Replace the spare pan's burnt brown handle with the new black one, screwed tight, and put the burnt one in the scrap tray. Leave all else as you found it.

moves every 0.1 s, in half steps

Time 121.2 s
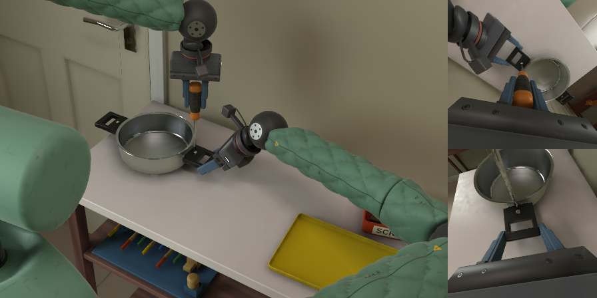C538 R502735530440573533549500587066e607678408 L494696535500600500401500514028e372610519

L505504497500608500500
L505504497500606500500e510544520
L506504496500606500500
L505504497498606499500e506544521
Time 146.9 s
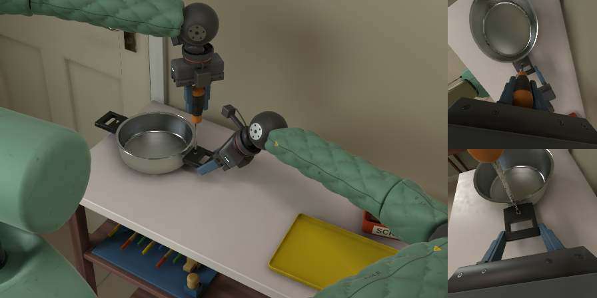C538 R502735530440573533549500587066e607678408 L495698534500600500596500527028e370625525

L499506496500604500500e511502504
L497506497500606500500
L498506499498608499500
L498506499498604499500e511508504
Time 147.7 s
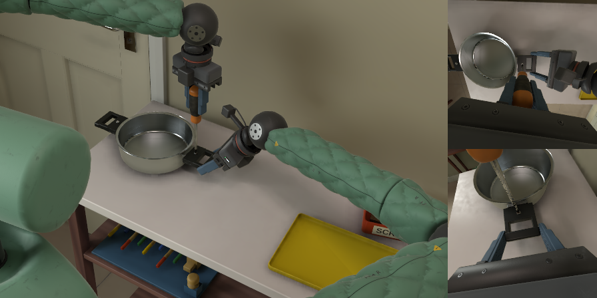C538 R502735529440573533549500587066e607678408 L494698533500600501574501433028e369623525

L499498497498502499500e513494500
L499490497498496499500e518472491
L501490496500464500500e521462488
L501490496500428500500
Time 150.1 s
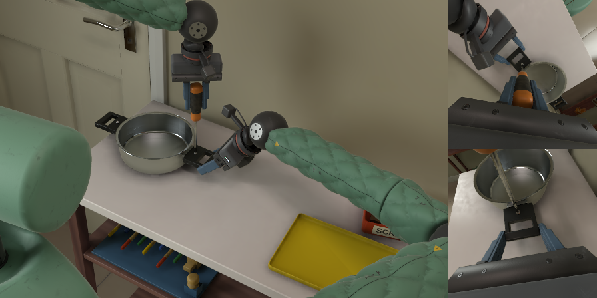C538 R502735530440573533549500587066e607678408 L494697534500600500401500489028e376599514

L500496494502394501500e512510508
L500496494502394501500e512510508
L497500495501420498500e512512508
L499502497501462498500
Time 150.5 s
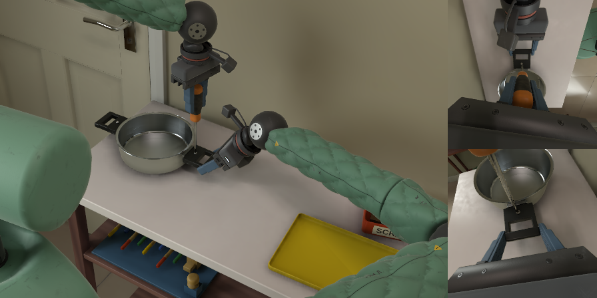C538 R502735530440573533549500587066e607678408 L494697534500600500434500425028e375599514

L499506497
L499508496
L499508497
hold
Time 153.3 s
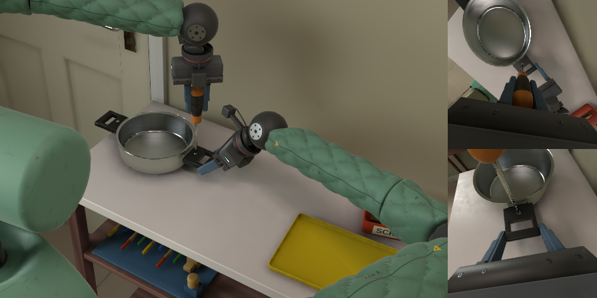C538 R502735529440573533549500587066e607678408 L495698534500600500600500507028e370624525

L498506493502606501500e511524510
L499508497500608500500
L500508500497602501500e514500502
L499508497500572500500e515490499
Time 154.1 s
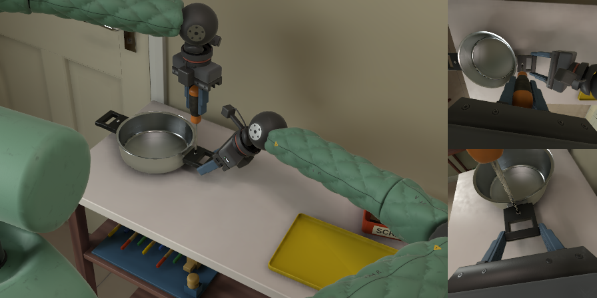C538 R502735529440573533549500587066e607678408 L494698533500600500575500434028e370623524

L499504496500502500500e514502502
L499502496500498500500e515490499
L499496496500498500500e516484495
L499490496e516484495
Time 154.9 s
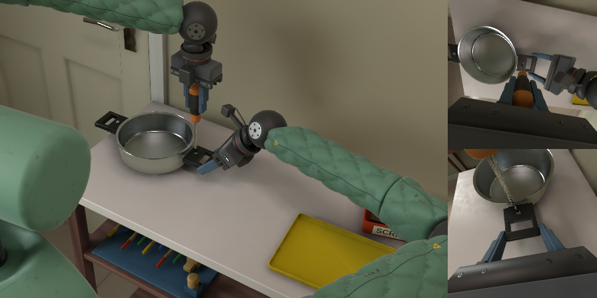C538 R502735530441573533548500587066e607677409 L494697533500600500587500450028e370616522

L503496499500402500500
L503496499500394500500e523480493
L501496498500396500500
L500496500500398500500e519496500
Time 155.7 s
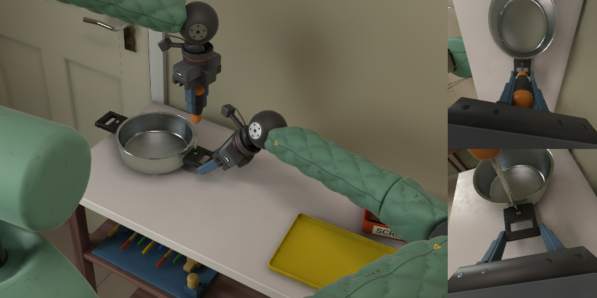C538 R502735530441573533549500587066e607677408 L495697534500600500565500576028e374605517

L501506498
L500510500
L499508497
hold
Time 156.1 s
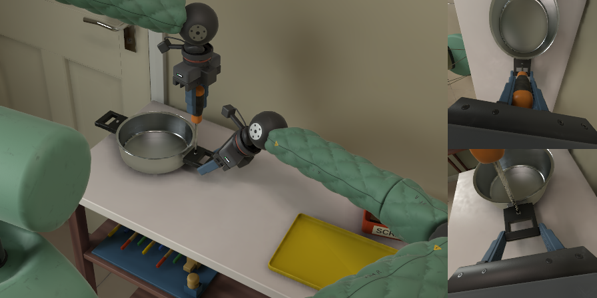C538 R502735529440573533549500587066e607678408 L495698534500600500564500577028e374606517

hold
L501508498499530502500
L501508498499560502500
L499508497500572500500
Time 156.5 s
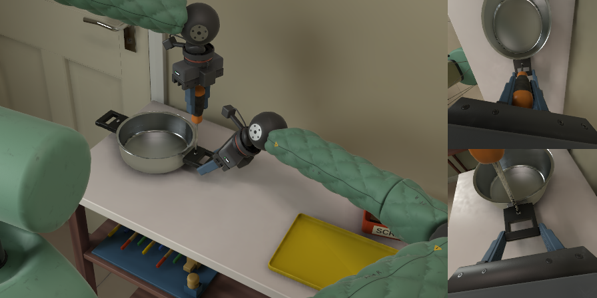C538 R502735529440573534549500587066e607678408 L495698534500600500582500558028e374607518

L499508497500576500500
L499508497500576500500e502540520
L499508497500574500500e502542520
L497508497501556498500
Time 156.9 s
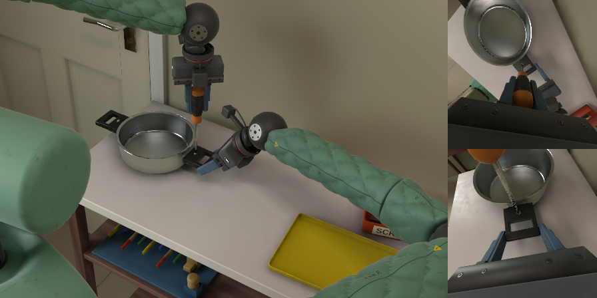C538 R502735529440573534550500587066e607678408 L495698534500600500599500512028e372612520

L497508497501540498500
L499508497500532500500
L499508497500532500500
L499508497500532500500
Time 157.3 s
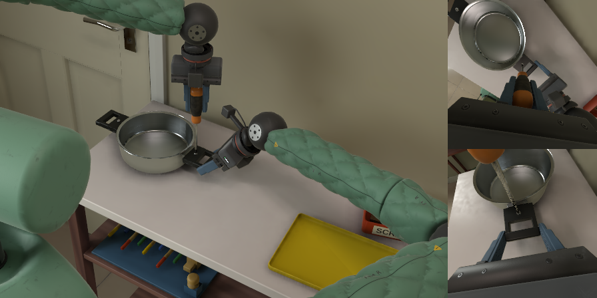C538 R502735529441573534550500587066e607678408 L495698534500600500600500493028e371614521

L499508497500532500500
L499508496502532501500
L499508496502530501500
L499508497500532500500
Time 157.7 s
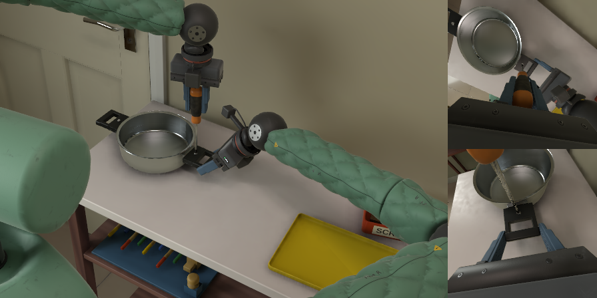C538 R502735529441573534550500587066e607678408 L495698533500600501597500476028e371615521

L499508497500532500500
L499508497500532500500
L499508497500532500500e510528514
L499508497500532500500
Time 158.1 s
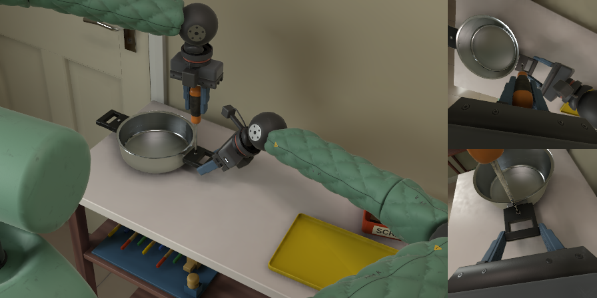C538 R502735529441573534550500586066e607678408 L495698534500600500592500460028e371617522

L499508497500532500500
L499508496500532500500
L501508496499532502500
L501508496499534502500
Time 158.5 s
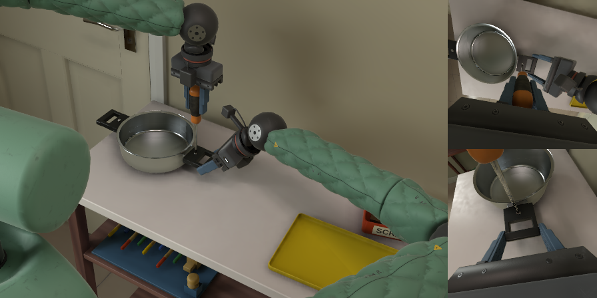C538 R502735529441573534551500586066e607678408 L495698534500600500583500445028e371618523

L499508496500534500500
L499508496500532500500e508514507
L497508495500532500500e514502502
L497508495500534500500e515492499
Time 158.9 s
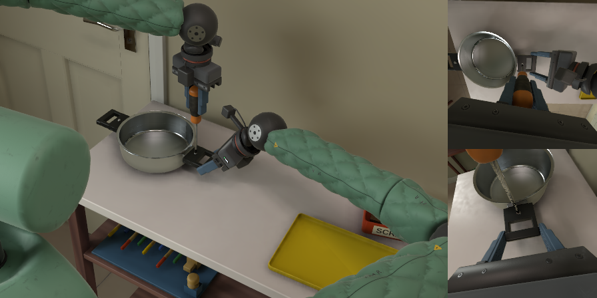C538 R502735529441573535551500586066e607678408 L494698533500600501572500431028e370618523

L497508495500534500500e514502502
L501508496499534502500e514516509
L500508500497534501500e513520511
R501498498500500500500 L501498498500500500500e509508505
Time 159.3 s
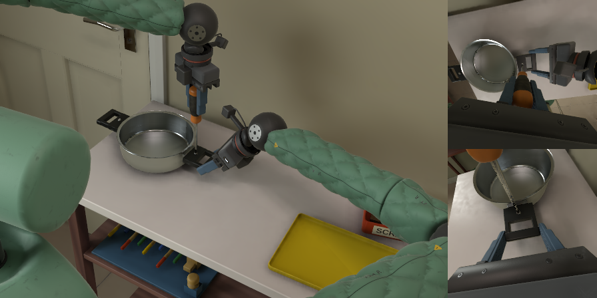C538 R502735530441573535551500586066e607677408 L494698534500600500561500421028e371616522

hold
L499498496
hold
hold
R499498497500500500527
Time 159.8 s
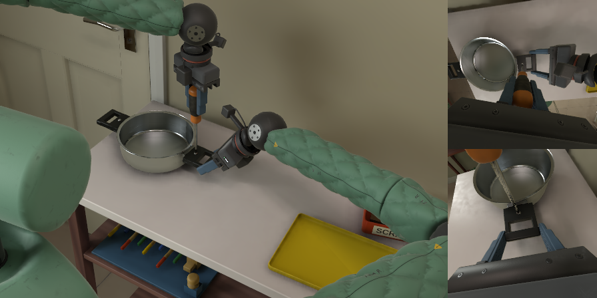C538 R502735530441573535551500586066e607677408 L494698534500600501564500423028e370616522

hold
hold
hold
hold
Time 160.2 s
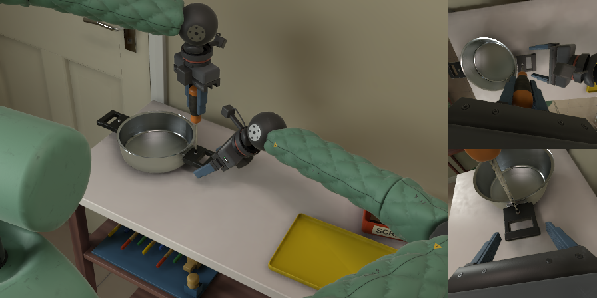C538 R502735530441573534551500586093e607677408 L494698534500600501564501423028e370616522

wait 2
R506490494 L501492498
R514480490 L501482496
R525458483501500503500 L507470492496494492500
R530434478503498503500 L515464486491488482500
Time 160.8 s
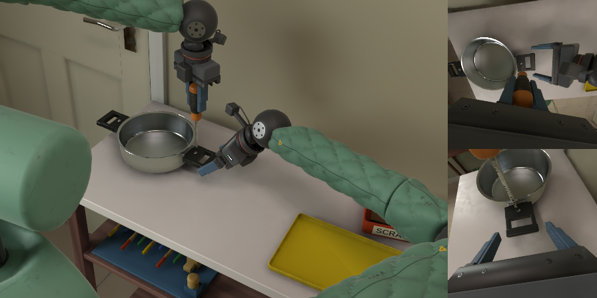C538 R505731528440573535551501586093e609676405 L495695533502600500566498424028e369615521

R533416477504498506500 L525478483480480470500e479526508
R532406479504498508500 L536500480471472461500e474530508
R531406483504496508500 L539516479466470457500e479524506
R529406482504496508500 L537516478465472459500e481526506
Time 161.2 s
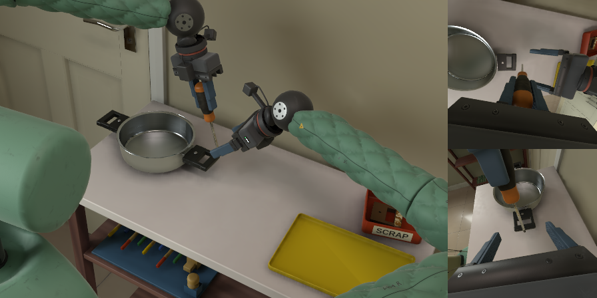C538 R512712524437569536549500587093e614672396 L502694529529594484574467441028e362619521

R527414483504496508500 L533512483469478467500e487526508
R522424484504496508500 L526510485473482472500e492530510
R516446489503498505500 L516504489481486481500e496536513
R511466491 L511500491489492490500
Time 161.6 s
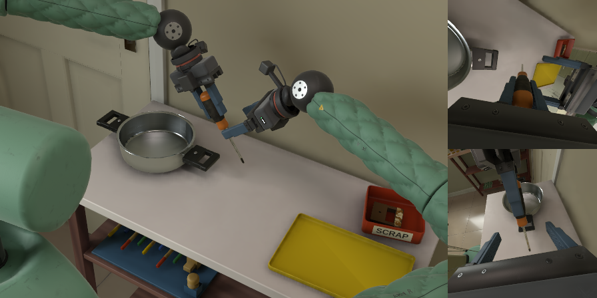C538 R517697521433565536547500588093e616669391 L507697526550582472571443460028e357623522

R504480495 L506498496494496494500
hold
hold
L501496496
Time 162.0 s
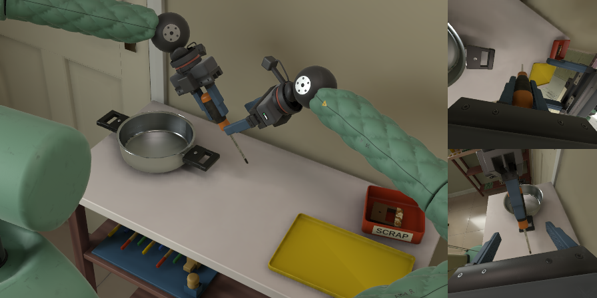C538 R518694521433565536547500588093e616668390 L508697526553580470570439463028e356625523

hold
hold
hold
R491506503502500501460
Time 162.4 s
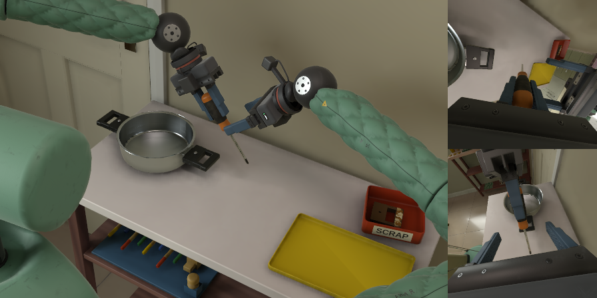C538 R518695521433565536547500588093e616668390 L508697526553580470570440463028e357625523

R480514510502500501460
R470526515500500500460
R465530518500500500463
R470526513
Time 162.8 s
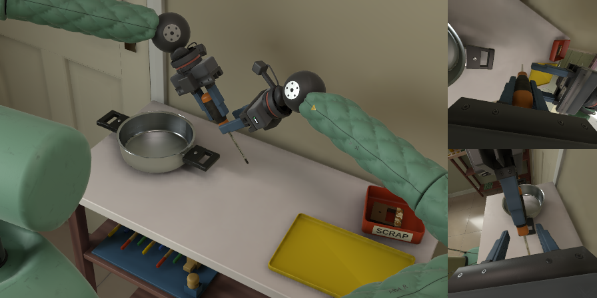C538 R513699523432564536547500588055e614670396 L508697526553580470571440463028e357625523

R480516508
R491506501
hold
hold
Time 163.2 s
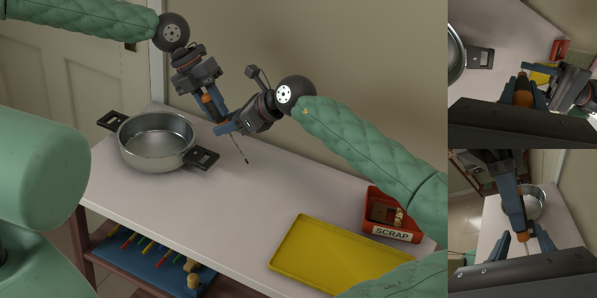C538 R509703525432564536547500588050e613671398 L508697526553580470570440463028e357625523

hold
R501496498
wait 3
R501496496500500500460
R501498498500500500460
R501498498500500500460
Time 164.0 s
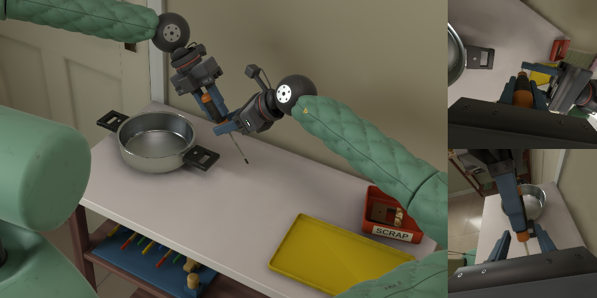C538 R510702525432564536547500588042e613671398 L508697526553580470570440463028e357625523

R499498497500500500460
R501496498500500500474e497500508
Re496502507 Le511516506
hold
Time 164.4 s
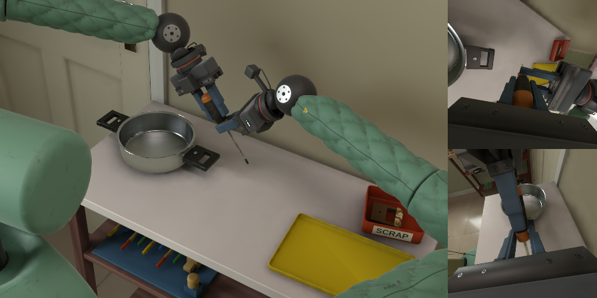C538 R510703525432564536547500588025e613670398 L508697526553580470570439463028e356626523

hold
hold
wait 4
L499498496500500500532
hold
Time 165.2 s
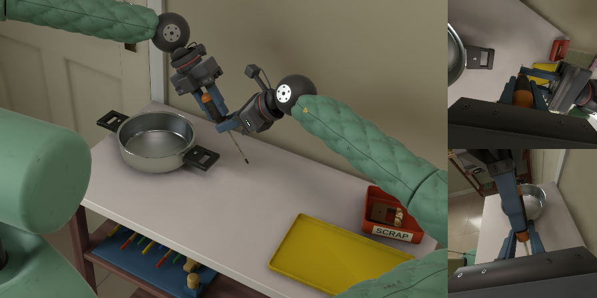C538 R510703526432564536547500588025e613670398 L508697526553580471570439463028e356626523

hold
hold
hold
R499496496
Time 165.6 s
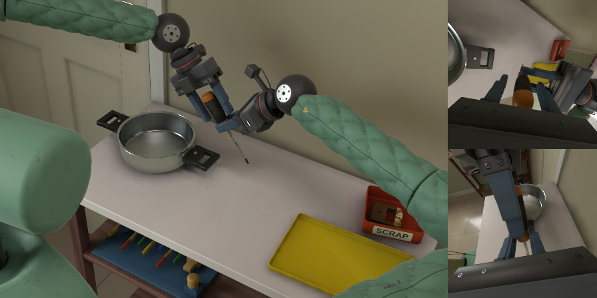C538 R510703526432564536547500588025e613670398 L508697526553580470570439463060e356626523

L499494497
L498492499
L496490501
L493486502
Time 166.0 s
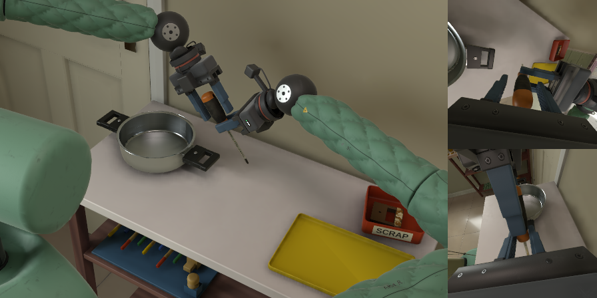C538 R510702525432564536547500588025e613670398 L508696526553580470570439463060e356626523

R509500492499500497500 L489480503
R521504482496500492500 L485474506
R544510464494500487500 L483468507
R571518444488500479500 L479462508
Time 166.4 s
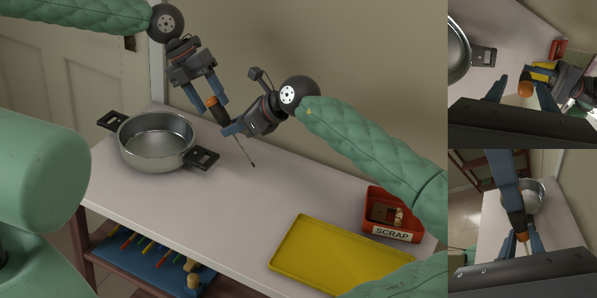C538 R514704522436569534547500588025e615668394 L505691528553579470570439463060e352625521

R589522428486500472500e521468450 L478460510
R595524424485500470500e519464449 L478460510
R597524423483500469500e516466451 L478458510
R598528425483500469500e514472452 L478458510
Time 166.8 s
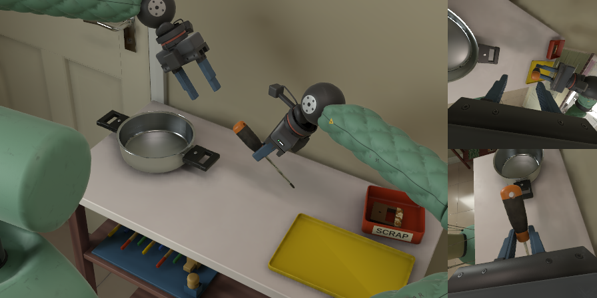C538 R534710507452584526547500588025e620660381 L500683531553580471570439463060e347623519

R599524423483500467500 L480458510
R599524423483500467500 L483458507
R599522423482500467500 L486460504
R597524423481500468500e510486457 L489464503
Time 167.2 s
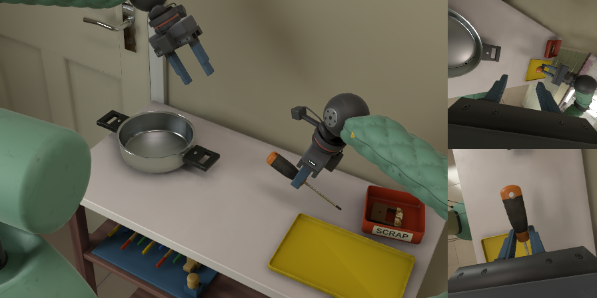C538 R555716491473595515547500588025e623655368 L496675533553580471570439463060e344622518

R597524425483500469500e507484458 L491468503
R598528425483498469500e507490458 L492470504
R582540437485498474500e505502472 L493478502
R557554454490500480500 L496480501
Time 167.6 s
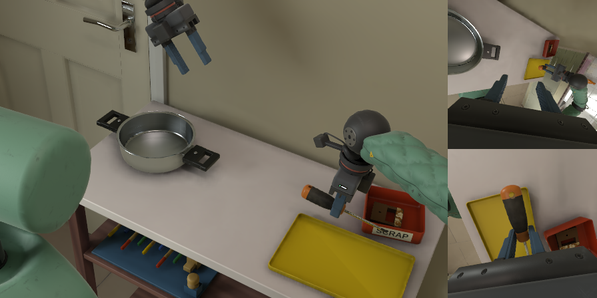C538 R575723476493600504547500588025e625653357 L494669534553580471570439463060e343620517

R532558473494500487500 L496486501
R514546490 L496490499
R503524497 L496494499
hold
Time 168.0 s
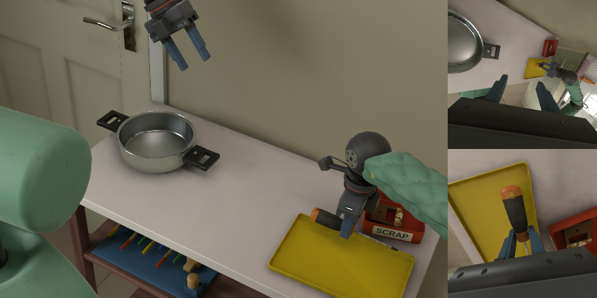C538 R579733472498600501547500588025e625656355 L494668534553580470571439463060e342620516

hold
R498496499 L499496497
hold
hold
hold
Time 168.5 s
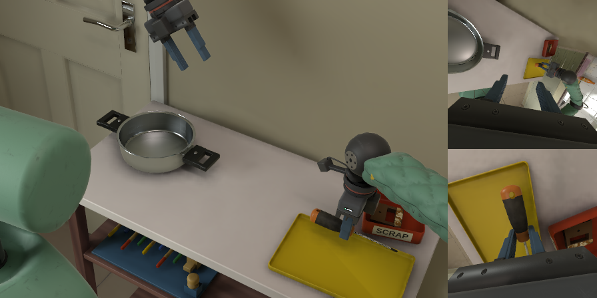C538 R579733472498600501547500588025e625656355 L494667534553580470570439463060e342620516

hold
R497508497
R497520497501500498500
R499532497
